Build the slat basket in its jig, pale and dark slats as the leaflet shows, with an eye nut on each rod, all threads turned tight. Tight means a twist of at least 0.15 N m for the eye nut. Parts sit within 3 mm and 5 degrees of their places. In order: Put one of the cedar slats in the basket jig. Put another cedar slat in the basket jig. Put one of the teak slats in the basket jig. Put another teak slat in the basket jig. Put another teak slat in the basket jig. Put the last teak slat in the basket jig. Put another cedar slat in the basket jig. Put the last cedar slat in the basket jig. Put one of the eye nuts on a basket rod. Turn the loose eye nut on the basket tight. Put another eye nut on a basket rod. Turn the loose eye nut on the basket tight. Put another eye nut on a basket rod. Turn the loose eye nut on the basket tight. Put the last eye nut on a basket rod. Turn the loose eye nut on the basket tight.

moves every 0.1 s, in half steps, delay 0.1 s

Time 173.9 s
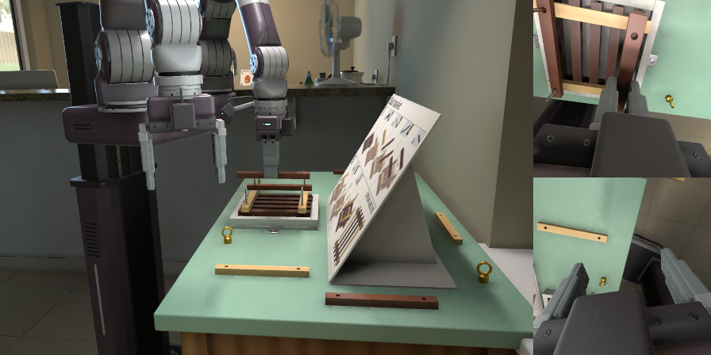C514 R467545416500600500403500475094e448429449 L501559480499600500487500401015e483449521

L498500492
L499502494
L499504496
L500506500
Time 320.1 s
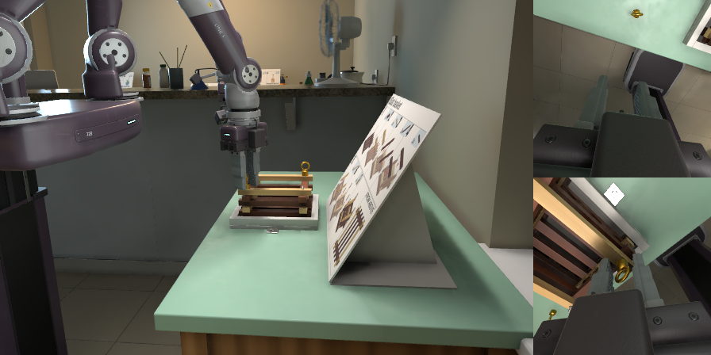C514 R486564479500600500450500413028e449452457 L475544552500600499500499400036e441429533

R497498497500394498500
R498498498500392498500
R500498498498392500500
R500500498498392500500
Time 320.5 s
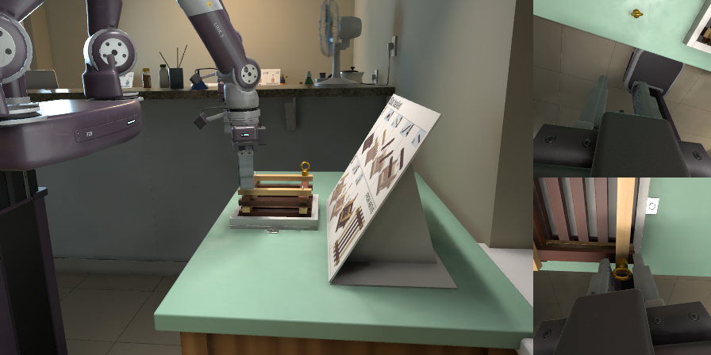C514 R486564479500600500531500405028e449452456 L475544552500600500500500400036e441429533

R498498498500392500500
R498498498500392500500
R498498498500392498500
R498498498500392498500
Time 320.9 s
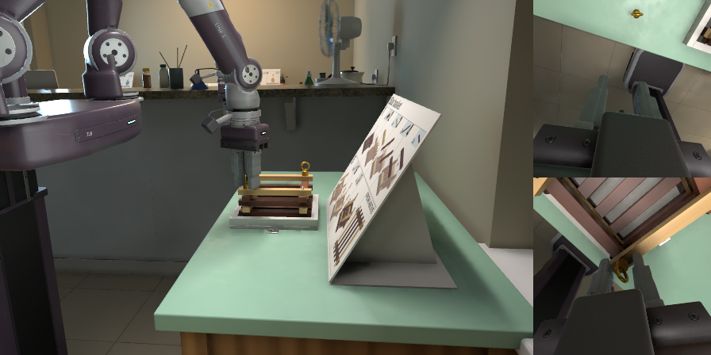C514 R486564479500600500586500450028e449452456 L475544552500600500500500400036e441429533

R498498498498392498500
R498498498498392498500
R498498498500394500500
R498498498500394500500
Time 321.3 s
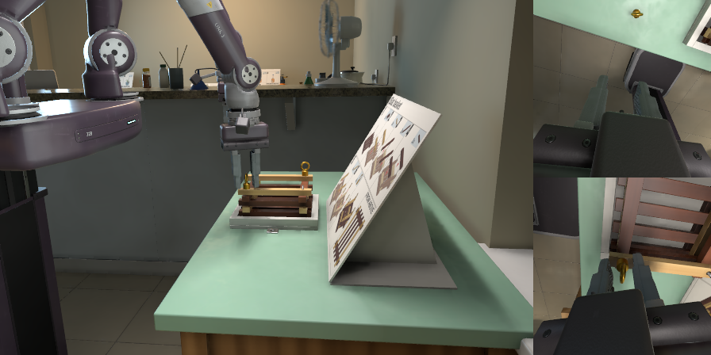C514 R486564479500600500592500540028e449452456 L475544552500600499500499400036e441429533

R498498498500392498500
R498498498500392498500
R498498498500392500500
R498500498500392500500
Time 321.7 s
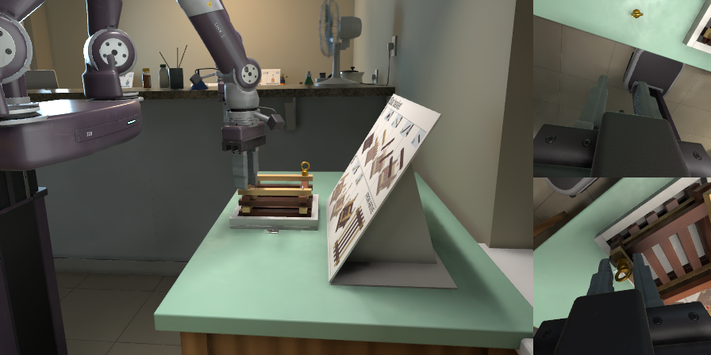C514 R486564479500600500542500591028e449452456 L475544552500600500500500400036e441429533

R500500498500392498500
R500498498500402498500
R498496498500444500500
R498498498500482500500
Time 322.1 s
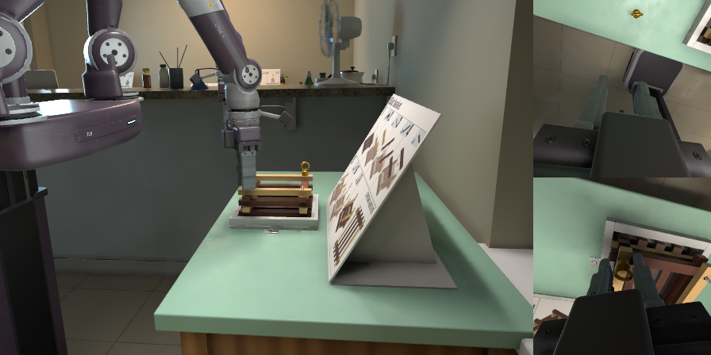C514 R486564479500600500469500595028e449452456 L475544552500600500500500400036e441429533

hold
hold
R498498498500502500472
hold
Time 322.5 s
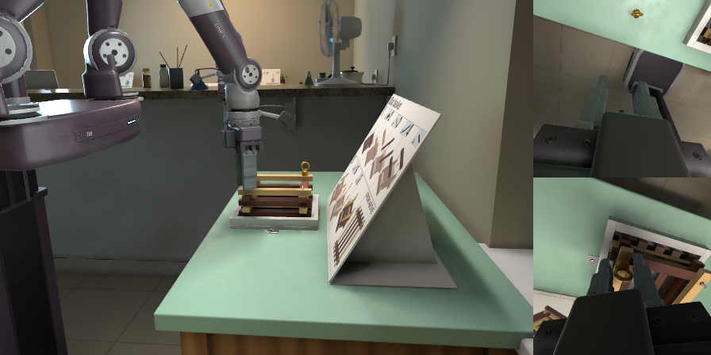C514 R486564479500600500466500594022e449452456 L475544552500600500500500400036e441429533

hold
hold
R497498497500510500500
R497498497500550500500
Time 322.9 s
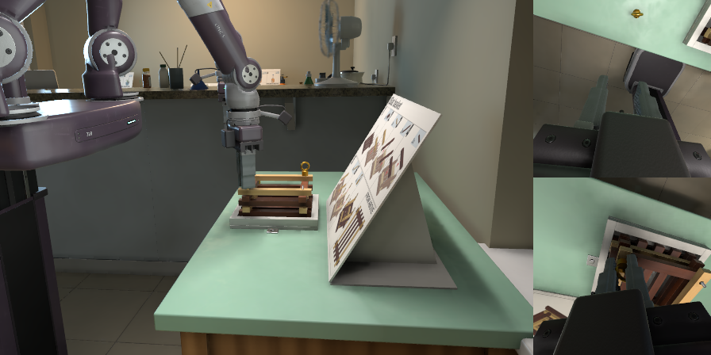C514 R486564479500600500469500595013e449452457 L475544552500600499500499400036e441429533

R497498497502590500500
R497498497502606500500
R498498498500608500500
R498498498500608500500
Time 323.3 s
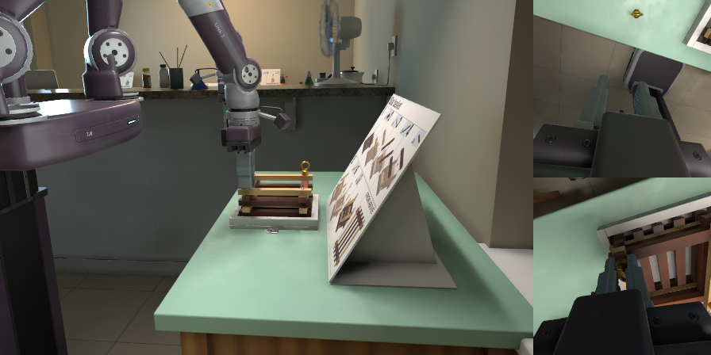C514 R486564479500600500543500590013e449452457 L475544552500600500500500400036e441429533

R498498498502608500500
R498498498502606500500
R498498498502608500500
R498498498502608500500
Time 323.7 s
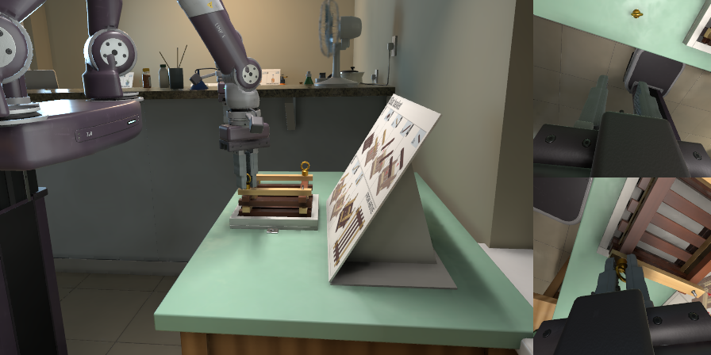C514 R486564479500600499596500529013e449452457 L475544552500600500500500400036e441429533

R498498498502608500500
R498498498502608500500
R498498498502608500500
R500498498502608500500
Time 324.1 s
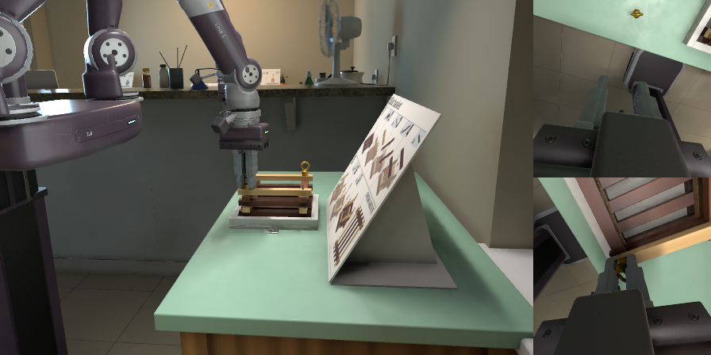C514 R486564479500600499586500449013e449453457 L475544552500600499500499400036e441429533

R500498498502608500500
R500498498502610500500
R500498498502608500500
R500498498502608498500
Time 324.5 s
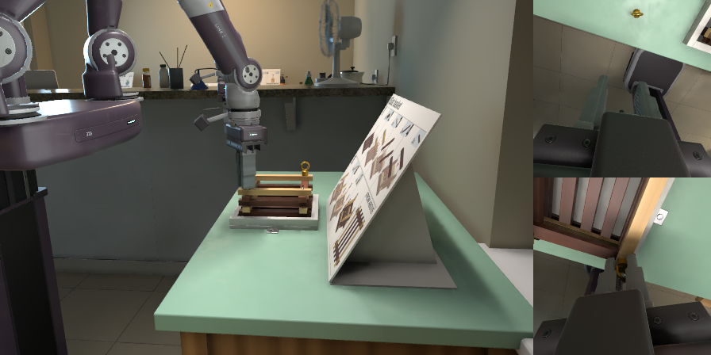C514 R486564479499600499520500402013e450453457 L475544552500600499500499400036e441429533

R500498498502602498500
R500498498502574500500
R499498496502548500500
R499498496502540498500
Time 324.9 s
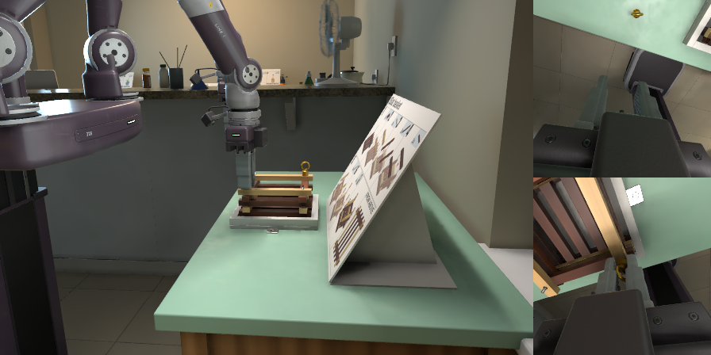C514 R486564479500600500466499406013e449453457 L475544552500600499500499400036e441429533

R498498498500500500500
hold
hold
hold
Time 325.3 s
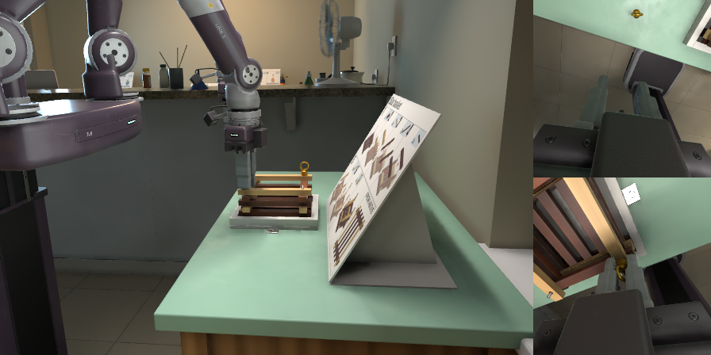C514 R486564479499600500463499407013e449453457 L475544552500600499500499400036e441429533

hold
R497498497500500500522
hold
hold
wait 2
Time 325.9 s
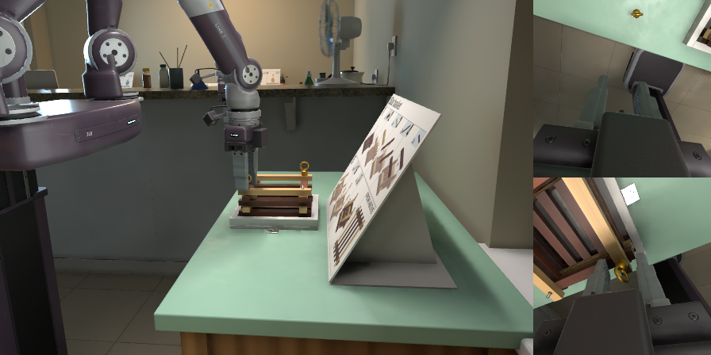C514 R486564479499600500462499407035e449453456 L475544552500600500500500400036e441429533

R498480498 L503504497500510500500
R498452498 L513510493500526500500
R494432483500502500500 L518514490500534500500
R486422462500508500500 L520516488500536498500
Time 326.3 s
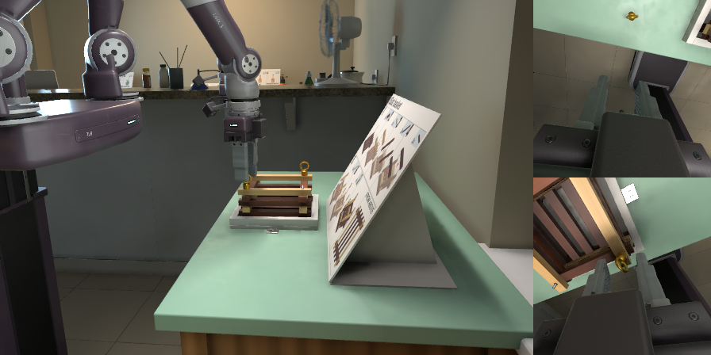C514 R486555478500600500462500408035e446446454 L478547551499600499483499401036e444431534

R477432439500514500500 L520516488500536498500
R470454418500518500500 L520514490500536500500
R468476407500522500500 L522516489500538500500
R467492403498522502500 L520516490500536498500
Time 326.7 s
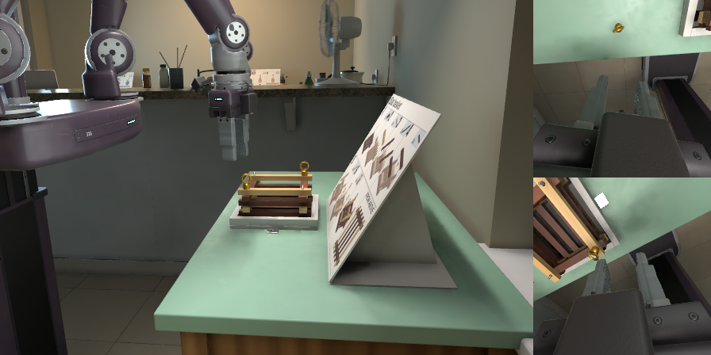C514 R481545465501600501452501412035e440437446 L482550549499600499460499409036e448434534

R465498401498522502500 L520516490500536498500
R463498402498522500500 L521516492500536498500
R464498399498522500500 L520516490500536498500
R464500399498522500500 L520514490500536498500
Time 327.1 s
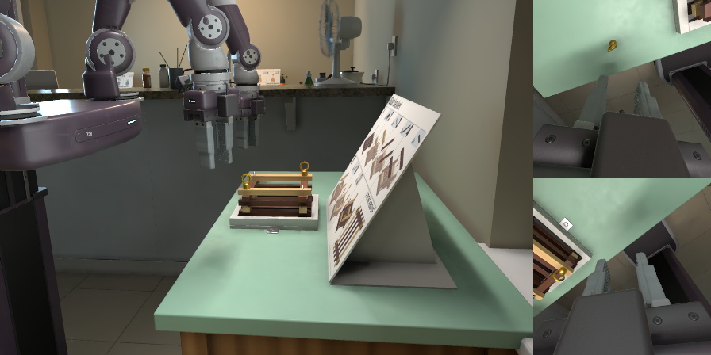C514 R474544444500600501438501422035e435431434 L487554547499600499435499424036e453437534

R465500401498522500500 L520514490500536500500
R465500401496520501500 L520516490500538500500
R465500401496520501500 L520516490500536498500
R463500402498522500500 L519514492500534498500
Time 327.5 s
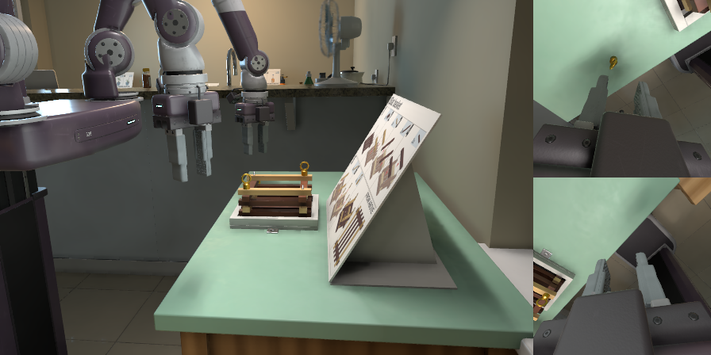C514 R465545420500600501425501434035e429428421 L493559544499600499415499448036e459442533

R463500402498522500500 L511510494500524498500
R462500400496522501500 L503502497
R465500403496520501500 L500498500
R466500409496520501500
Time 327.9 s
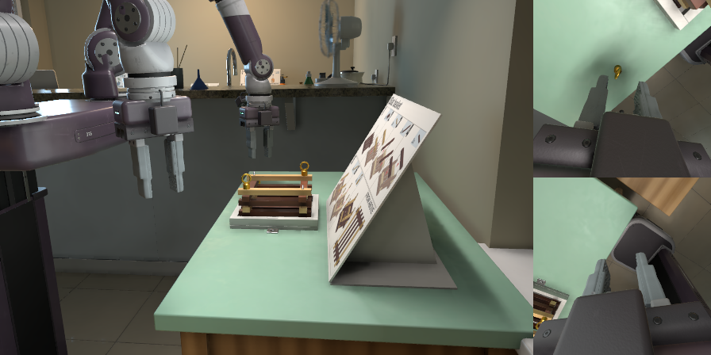C514 R458545399501600501415501447035e425427411 L495560543499600499409499458036e460444533

R470500418496518501500
R473500432498514500500
R479498447498512500500
R483498461496510501500
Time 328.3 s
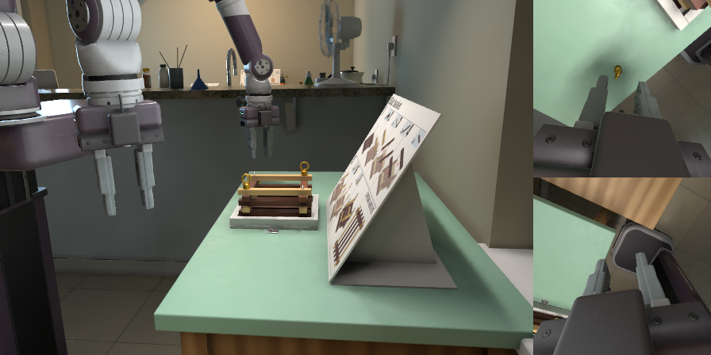C514 R452545384501600501410501457035e422428404 L495560543500600499410499457036e460444533

R489500476
R494500489
hold
hold
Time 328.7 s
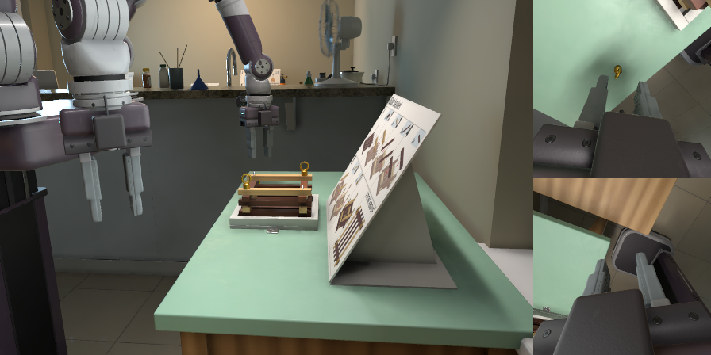C514 R451545381501600500409500459035e422428403 L495560543500600499410499457036e460444533

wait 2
R498498500
hold
R498498502
hold
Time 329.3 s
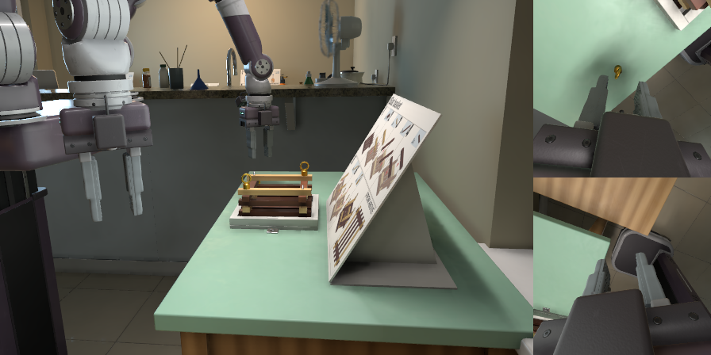C514 R451545381500600500409500459035e422428403 L495560543500600499410499457036e460444533

hold
L497502503500504500500
L496522509500514500500
L494544518500526500500
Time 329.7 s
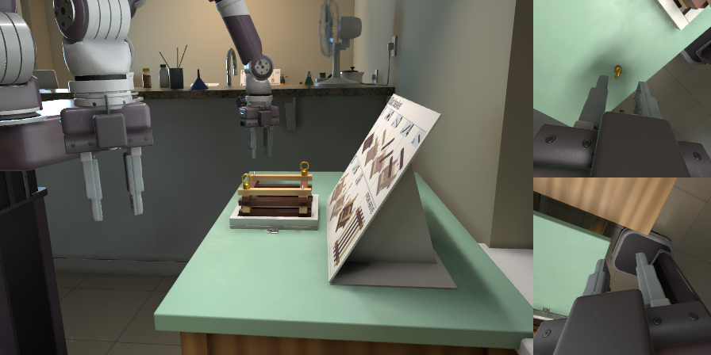C514 R451545381500600500409500459035e422428403 L495561544500600499408499460036e461445534

L494556518500532500500
L493558516500532498500
L494558511500524498500
L495554505502514500500
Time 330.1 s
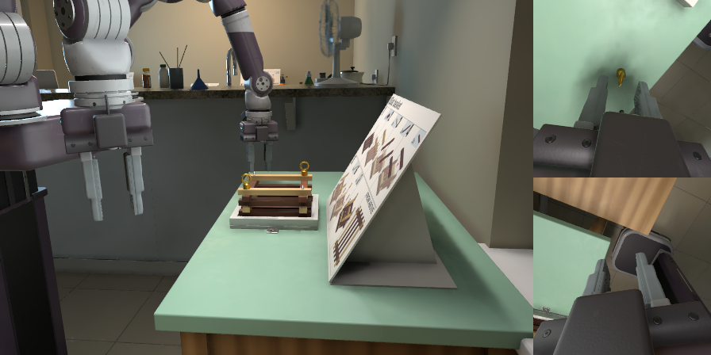C514 R451545381500600500409500459035e422428403 L494572547499600499402499479036e465453537

L497544503502506500500
R498500498 L498530500
L498514500
hold
